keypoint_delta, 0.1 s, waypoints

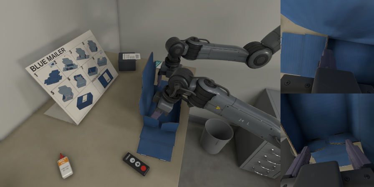R 153 506 644, 0 100 0, -95 0 31, 85. L 71 505 443, -33 94 10, 29 0 96, 0. Base. Camera 582, 1 66 75, 100 -2 0

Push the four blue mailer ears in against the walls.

R504507498494501501503500499 L497484464502501505500501497 B500501500
